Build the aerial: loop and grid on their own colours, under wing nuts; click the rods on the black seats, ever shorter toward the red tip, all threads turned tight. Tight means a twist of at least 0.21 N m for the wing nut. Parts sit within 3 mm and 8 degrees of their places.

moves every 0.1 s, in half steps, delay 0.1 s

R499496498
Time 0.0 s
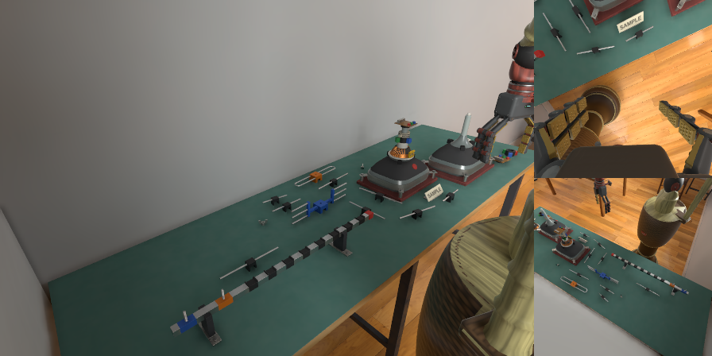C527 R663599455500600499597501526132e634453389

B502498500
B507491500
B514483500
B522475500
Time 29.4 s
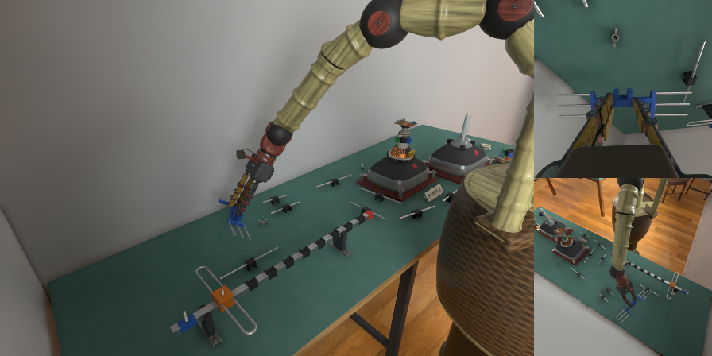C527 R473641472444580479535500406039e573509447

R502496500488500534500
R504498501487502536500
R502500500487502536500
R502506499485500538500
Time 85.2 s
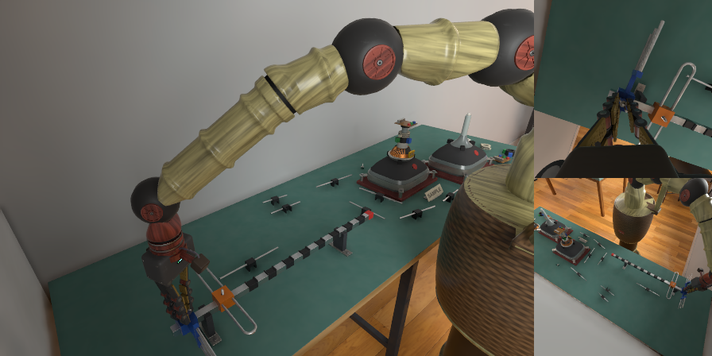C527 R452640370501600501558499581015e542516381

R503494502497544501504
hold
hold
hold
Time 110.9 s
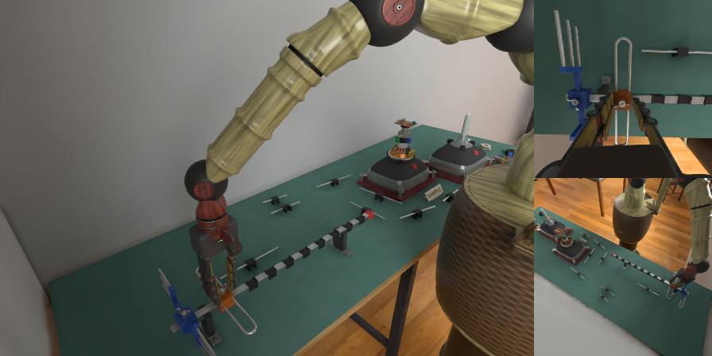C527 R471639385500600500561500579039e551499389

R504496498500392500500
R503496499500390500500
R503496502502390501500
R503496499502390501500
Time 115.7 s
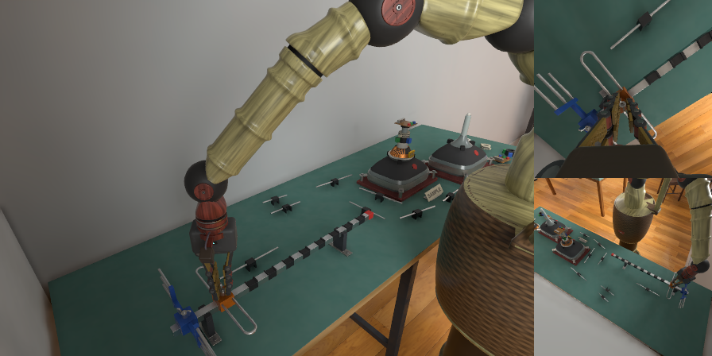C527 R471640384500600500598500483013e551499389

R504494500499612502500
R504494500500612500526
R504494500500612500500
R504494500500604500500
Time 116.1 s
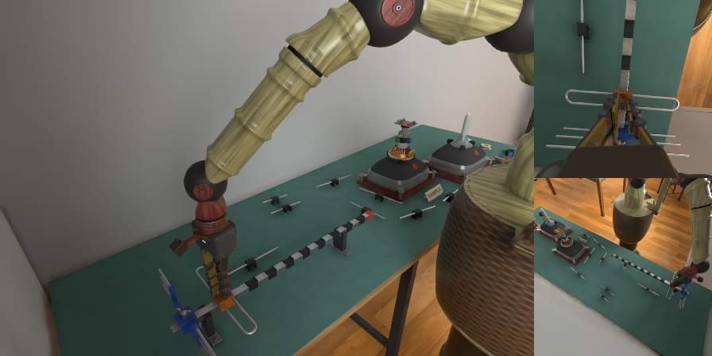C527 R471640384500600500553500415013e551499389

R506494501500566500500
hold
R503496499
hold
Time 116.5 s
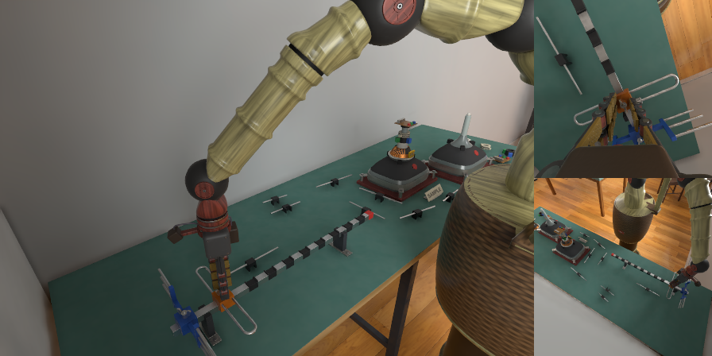C527 R472639385500600500527500404035e551499389

hold
hold
hold
R503496499502454501500
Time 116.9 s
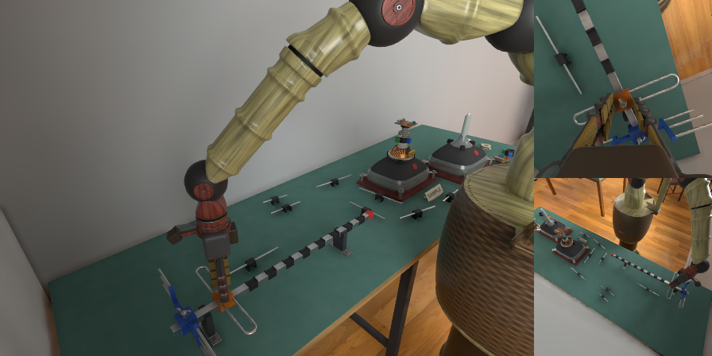C527 R471639385500600500527500404039e551499389

R503496499502408501500
R503496499500392500500
R503496499500392500500
R503496499500392500500
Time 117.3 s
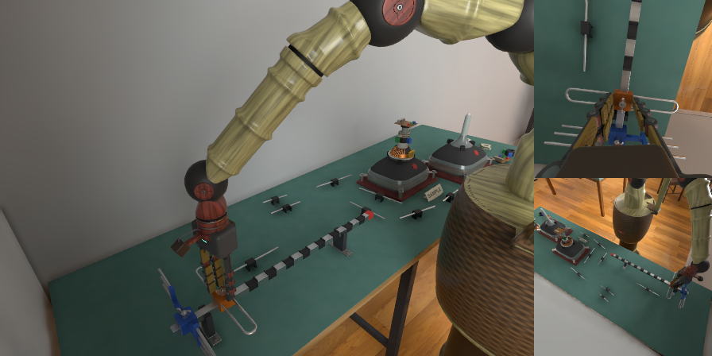C527 R471640384500600500585500448039e551499389

R503496499502390501500
R503496499502390501500
R504496500500390500500
R504496500500390500500
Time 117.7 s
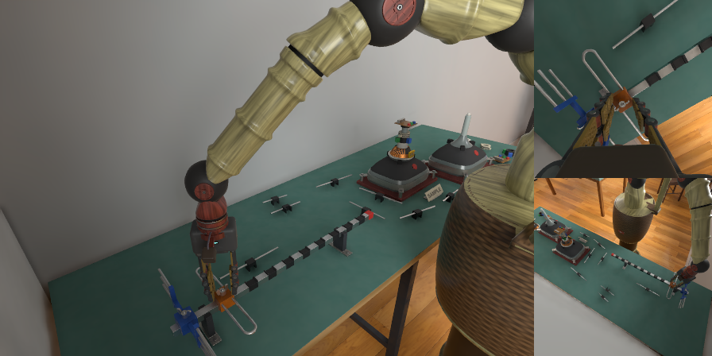C527 R471640384500600500596500528039e551499389

R503496499500390500500
R503494499502390501500
R503496499502392501500
R503496499502392501500
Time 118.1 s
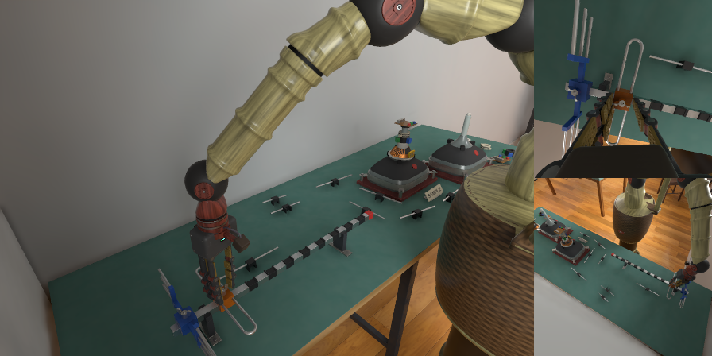C527 R471639384500600500544500590039e551499389

R503496499500390500500
R503496499500390500500
R502496501502390501500
R503496499502390501500
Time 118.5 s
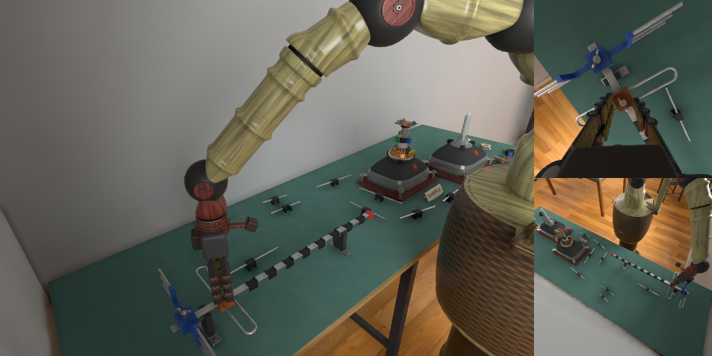C527 R471640385500600500463500593039e551500389

R503494499502392501500
R503496499502392501500
R503496499502390501500
R503496499502390501500
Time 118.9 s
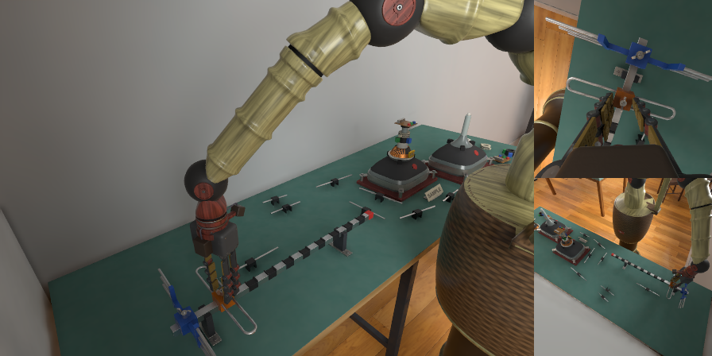C527 R471640385500600500406500535039e551499389

R503496499500390500500
R504496500501390498500
R504496500502390501500
R503496499502392501500
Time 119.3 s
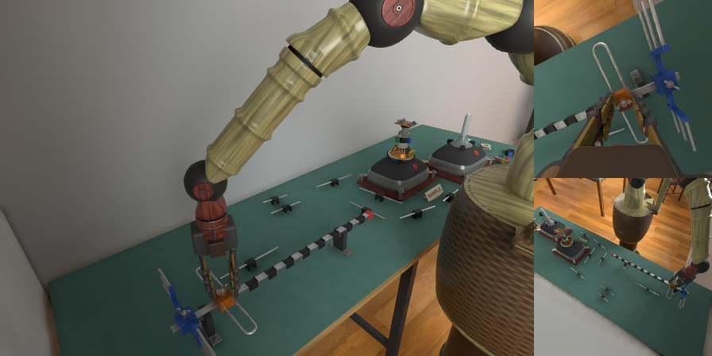C527 R471640385500600500411500454039e551499389

R503496499502392501471
R503496499500390500500
R503496499500398500500
R503496499500436500500
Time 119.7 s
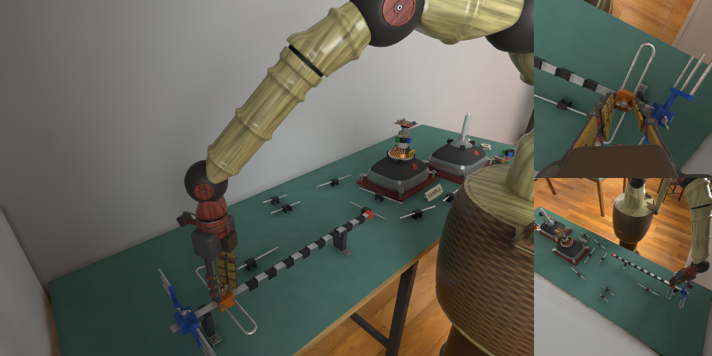C527 R471640385500600500472500404033e551499389

hold
hold
hold
hold
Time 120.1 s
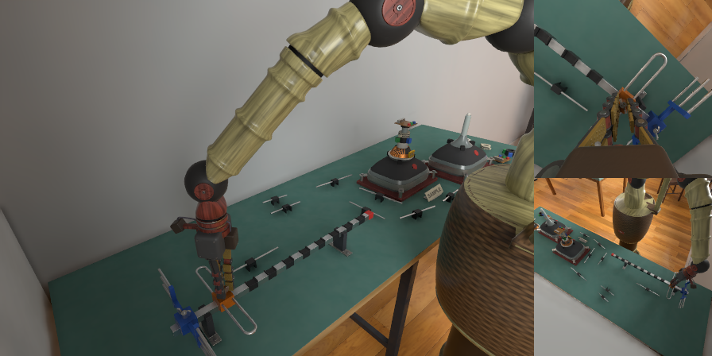C527 R471640384500600500482500402014e551500389

hold
R502494501500546500495
R502494501500592500500
R503494502500610500500
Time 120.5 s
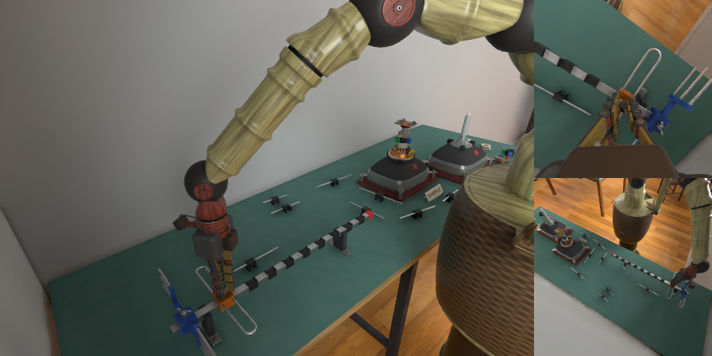C527 R471640384500600500450500413014e551500389

R503494502500612500500
R503494502500612500500
R503494502500612500500
R505494503500612500500
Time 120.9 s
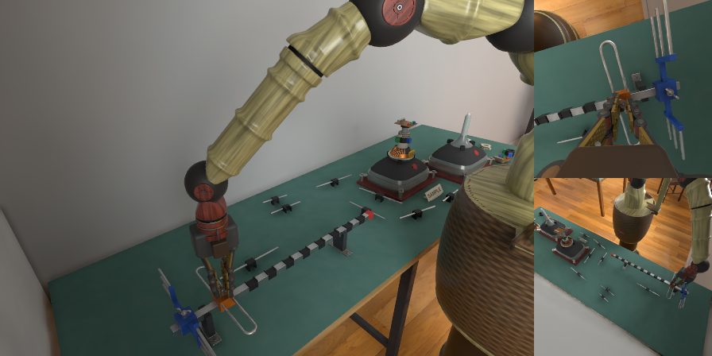C527 R471640384500600500402500478014e551499389

R505494503498612499500
R505494503498612499500
R507494504499610497500
R507494504499610497500
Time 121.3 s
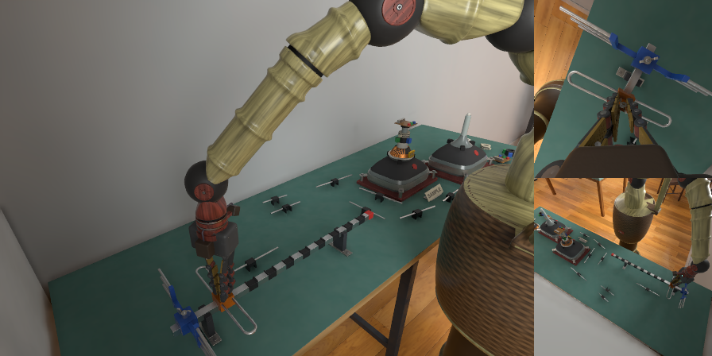C527 R471640384499600500418500557014e551499389

R507494504499612497500
R508494502498612499500
R508494502498612499500
R508494502498612499500
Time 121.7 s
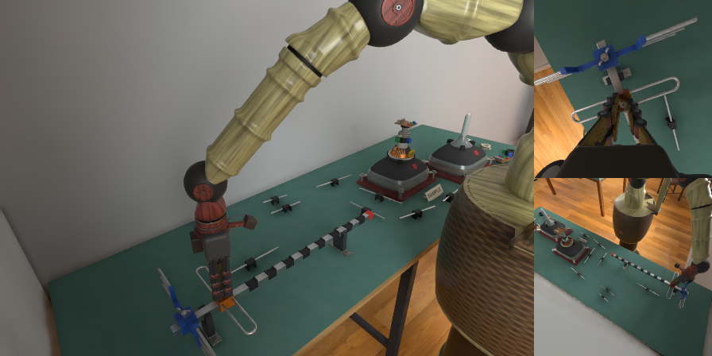C527 R471640384499600500487500599014e551499389

R509494501498612499500
R509494501498612499500
R509494501498612499500
R509494501498612499500
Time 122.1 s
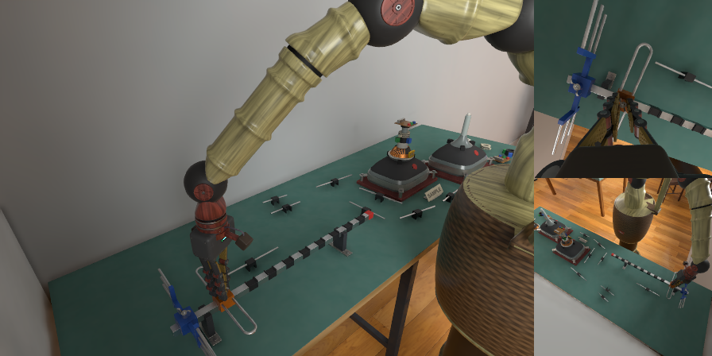C527 R471640385499600500565500576014e551499389

R507494500498612499500
R507494500498612499500
R507494500497612501500
R507494500497610501500
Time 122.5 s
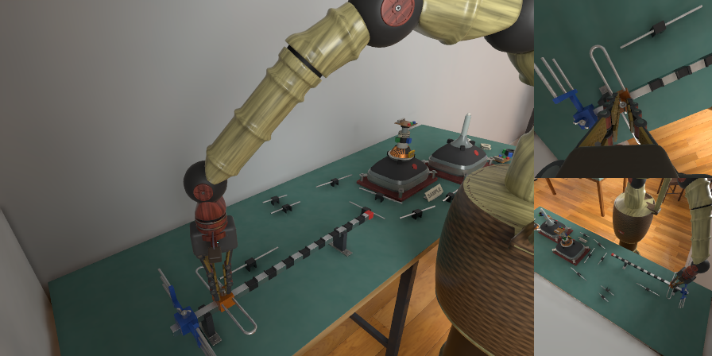C527 R471640385500600500600500503014e551499389

R505494499497610501500
R505494499498612499500
R505494499498612499525
R504494498500612500500
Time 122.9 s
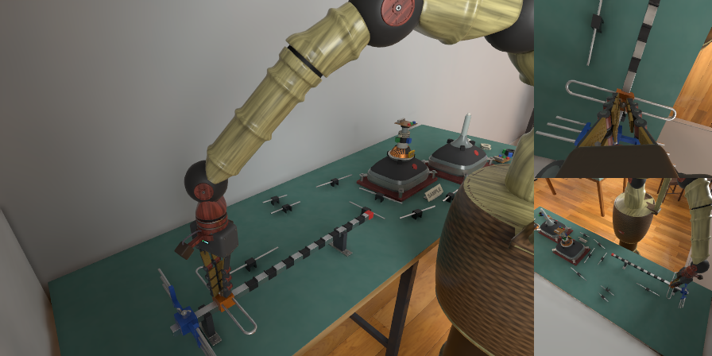C527 R471640385500600500569500428013e551499389

R504494498500604500500
R503494499499564502500
R504494500500522500500
hold
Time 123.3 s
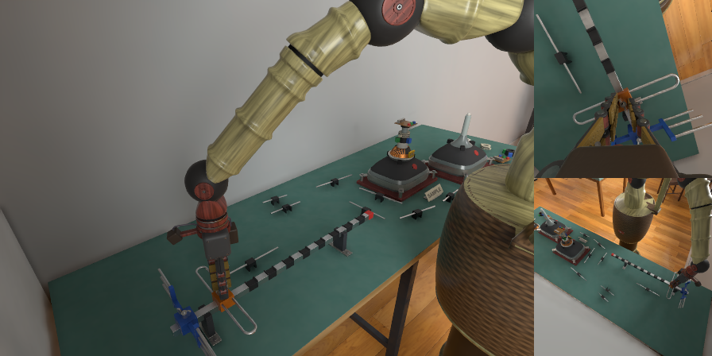C527 R471639385500600500526500404028e551499389

R503498499500500500500
hold
R503496499
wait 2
R503496499502454501500
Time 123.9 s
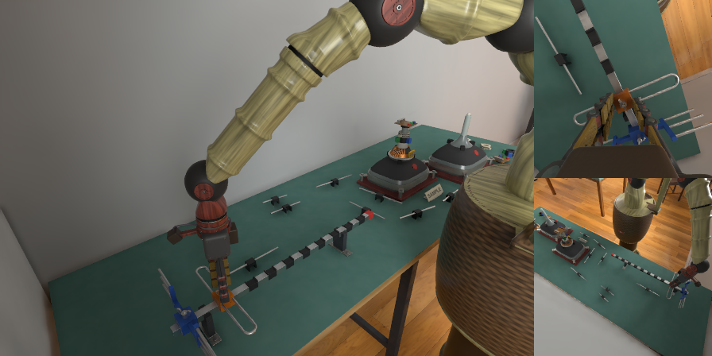C527 R471640385500600500526500404039e551499389

R503496499502408501500
R503496499500392500500
R503496499500390500500
R503496499500390500500
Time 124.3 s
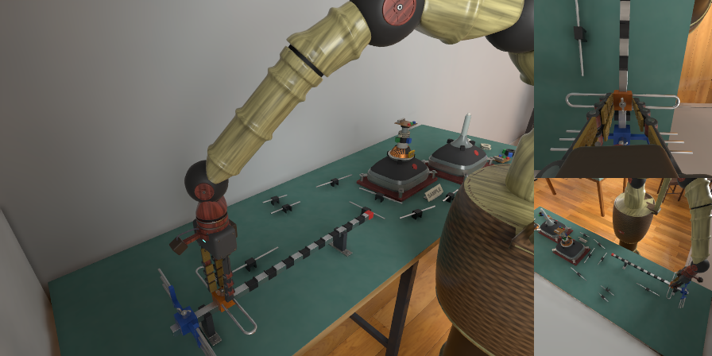C527 R471640384500600500579500439039e551499389

R503494499502390501500
R503494499502390501500
R504496500500390500500
R504498500500390500500
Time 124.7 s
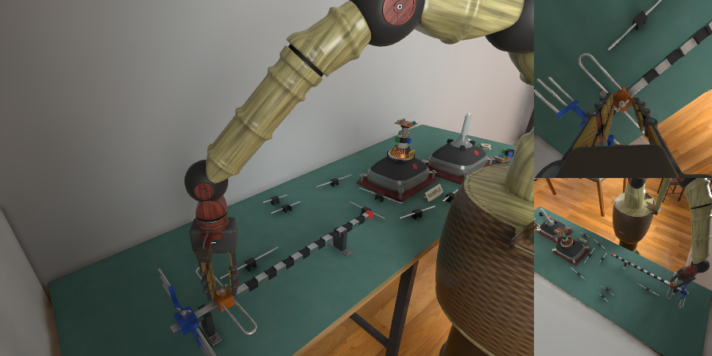C527 R471639384500600500598500518039e551499389

R502496501502392501500
R503494499502392501500
R503496499500390500500
R503496499500390500500
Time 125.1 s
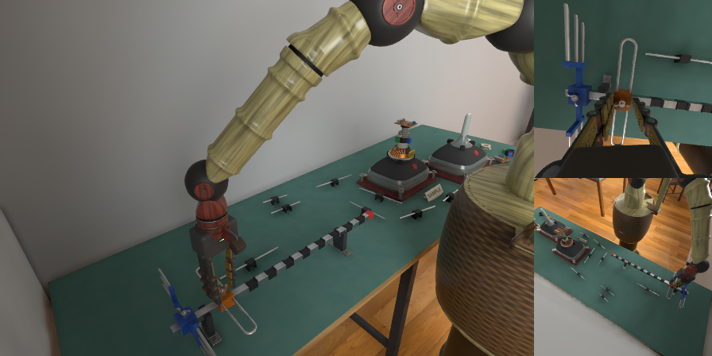C527 R471639384500600500553500585039e551499389

R503496499502390501500
R503496499502390501500
R503496499502390501500
R503496499502392501500
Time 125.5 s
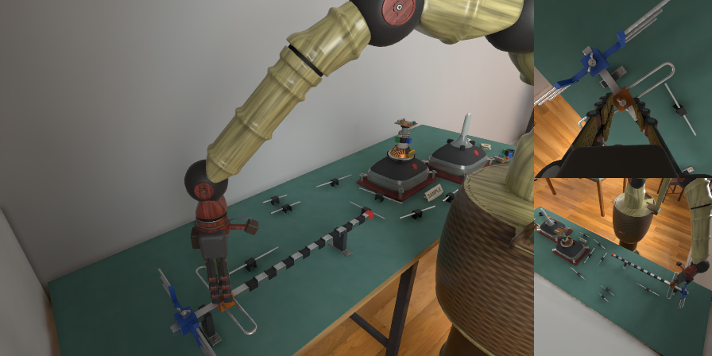C527 R471640384500600500472500596039e551499389

R503496499502392501500
R503496499501390498500
R503496499501390498500
R503496499502390501500
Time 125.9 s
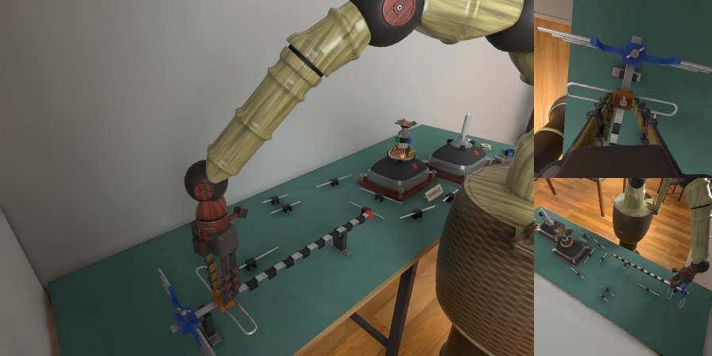C527 R471639385501600500410501544039e550500389

R503496499501390503500
R503494499500392500500
R504496500500392500500
R503496499502390501500
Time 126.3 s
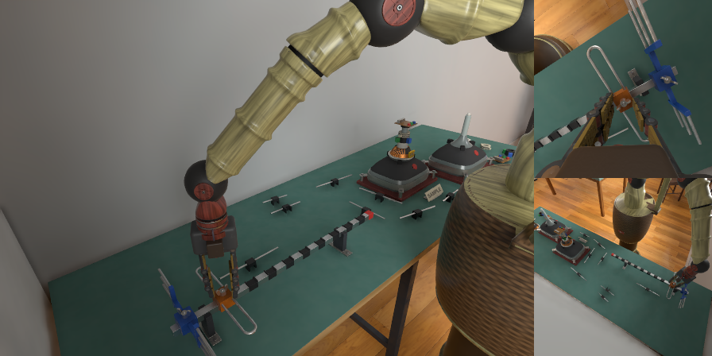C527 R471639384500600500407500464039e551500389

R503496499502390501471
R503494499500390500500
R504496500500398500500
R503496499500438500500
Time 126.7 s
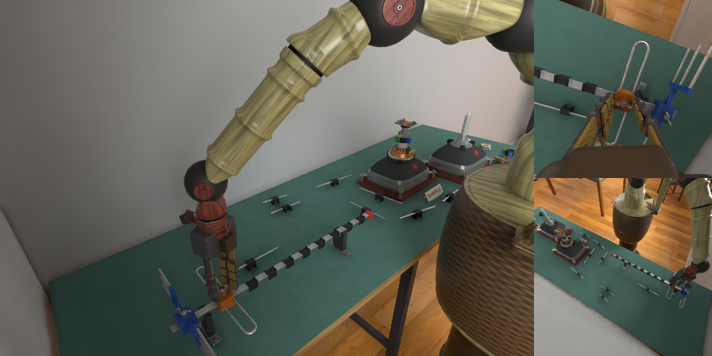C527 R471639385500600500464500407039e551499389

R503496499500478500500
hold
hold
hold
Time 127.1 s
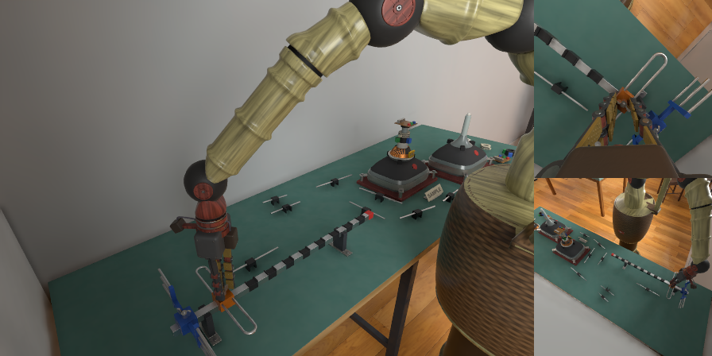C527 R471640385501600500482500402020e551500389

hold
hold
R502494501502544501500
R502494501500590500496
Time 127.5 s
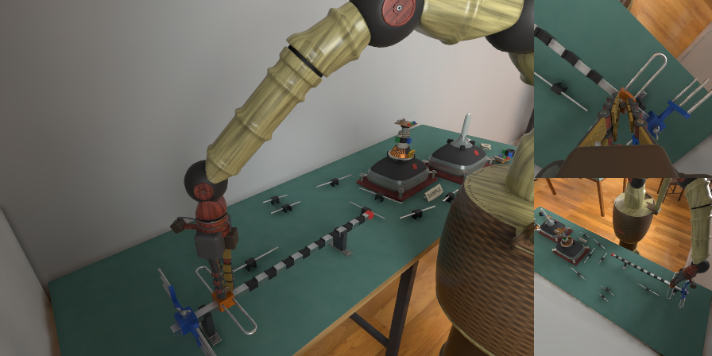C527 R471640384500600500478500402014e551499389

R502494501500606500504
R503494502500606500500
R503494502500606500500
R503494502500606500500
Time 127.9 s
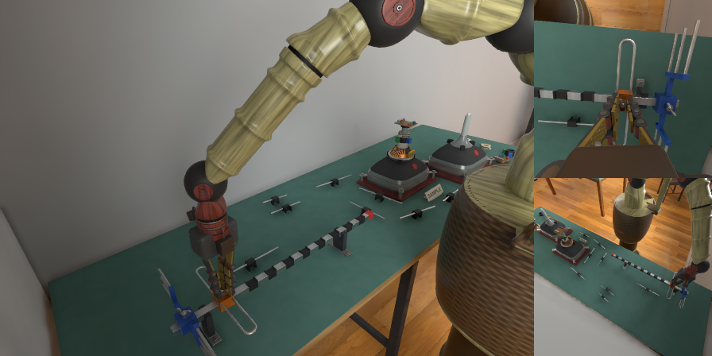C527 R471640384500600500416500446014e551499389

R504494505500606500500
R504494505500608500500
R505494503501608498500
R507494504499606497500
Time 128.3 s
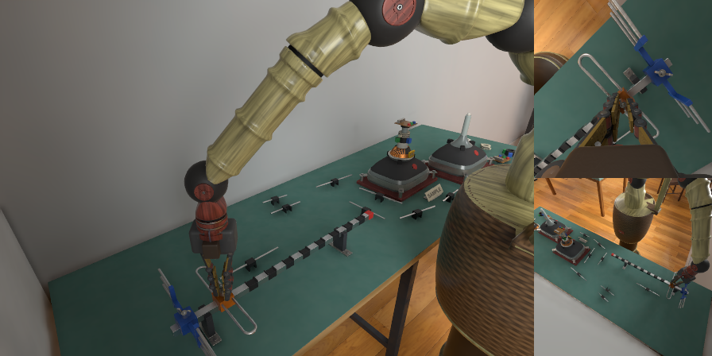C527 R471640384499600500403499523013e551499389

R507494504498606499500
R507494504498608499500
R508494502499608497500
R510494504499606497500
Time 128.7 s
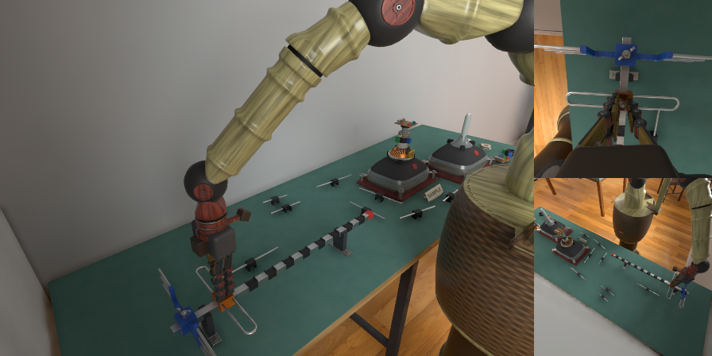C527 R471640384499600500448500586013e551499389

R510494504498606499500
R511494502498608499525
R509494501499608497500
R509494501499600497500
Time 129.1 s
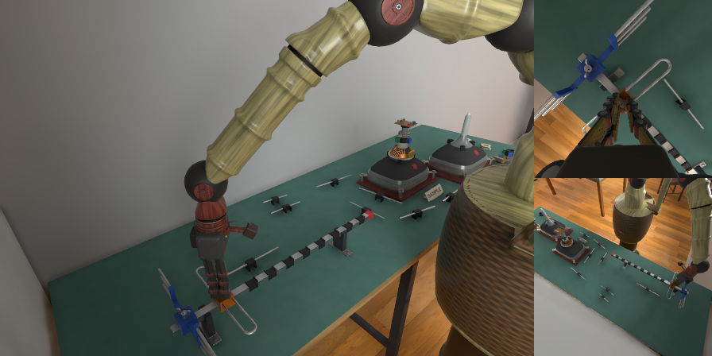C527 R470640384499600500525500597013e551499389

R509494501498562499500
R507496500498522499500
hold
R501498498
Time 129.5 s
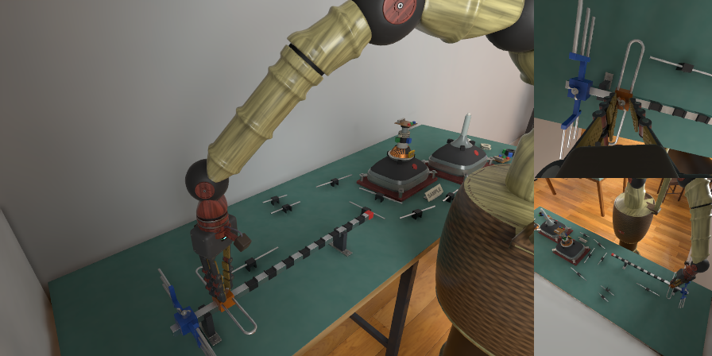C527 R472639385500600500559500581033e551499389

hold
hold
hold
R504496500500458500500
